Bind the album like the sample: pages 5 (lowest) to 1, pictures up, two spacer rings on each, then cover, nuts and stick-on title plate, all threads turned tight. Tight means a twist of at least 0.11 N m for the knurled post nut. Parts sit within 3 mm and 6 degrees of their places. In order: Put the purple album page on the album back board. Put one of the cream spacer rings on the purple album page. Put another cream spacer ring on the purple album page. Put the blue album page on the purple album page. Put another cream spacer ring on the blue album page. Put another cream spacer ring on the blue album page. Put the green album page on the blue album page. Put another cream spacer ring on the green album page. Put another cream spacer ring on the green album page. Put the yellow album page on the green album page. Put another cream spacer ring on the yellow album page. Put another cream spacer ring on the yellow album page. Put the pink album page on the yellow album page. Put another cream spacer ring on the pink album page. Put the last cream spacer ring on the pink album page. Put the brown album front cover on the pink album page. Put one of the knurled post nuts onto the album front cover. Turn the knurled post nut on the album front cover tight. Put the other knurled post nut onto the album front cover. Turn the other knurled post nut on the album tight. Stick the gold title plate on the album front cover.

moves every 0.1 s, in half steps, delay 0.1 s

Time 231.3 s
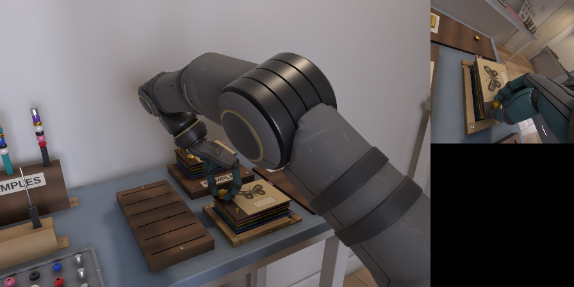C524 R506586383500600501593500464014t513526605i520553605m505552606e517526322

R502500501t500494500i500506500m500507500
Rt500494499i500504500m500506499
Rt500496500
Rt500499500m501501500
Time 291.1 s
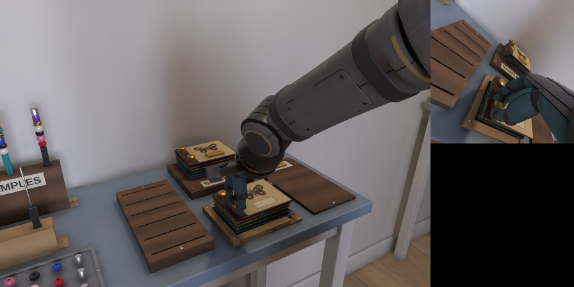C524 R512586371500600499492501600010t513528604i520551605m505550606e552500288

R499498504504628498500t501508497
R501498503503634499500t501510497
R500498500501634498500t502511497
R500500500500634500500
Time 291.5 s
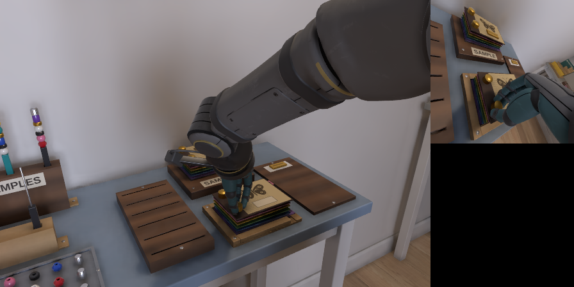C524 R512585372500600500560500580010t512527604i519550605m505550605e538506292

R500500500500634500500
R500502500499634502500
R500502500499632502500t502509498i500496499
R500502500499616502500t501504499i500498499m500498499
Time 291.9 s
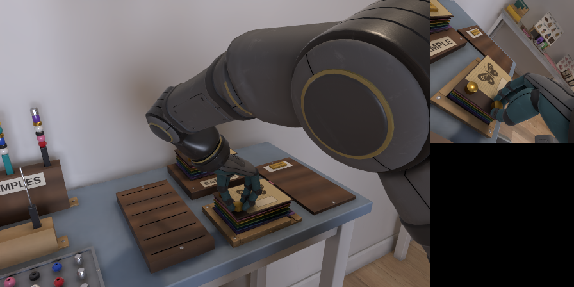C524 R512585372500600501599500516010t512528604i520551605m505550605e525518302

R500502500497594501500t500499500i499500500m500501500
R500500500497560501500t500499500i499501500
R502500501t500498500i499502500m500502500
Rt500498500i500502500m500502500
